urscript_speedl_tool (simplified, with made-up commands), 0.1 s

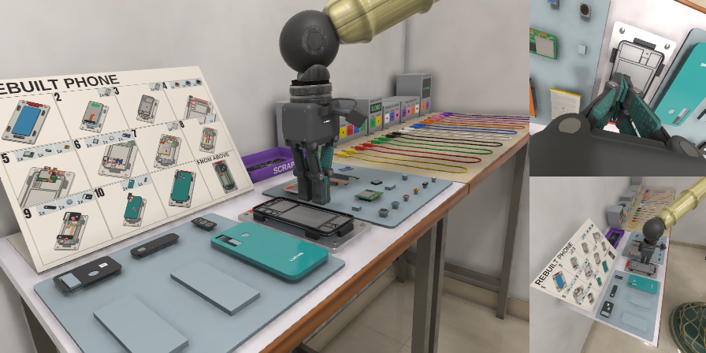R 65 207 571, 0 100 1, -70 0 -71, 0. Camera 1140, -2 29 96, 100 7 0

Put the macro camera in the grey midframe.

speedl(in_tool([0.088, -0.207, -0.011, -0.01, -0.06, 0.00]), a=5)
rq_move(221)
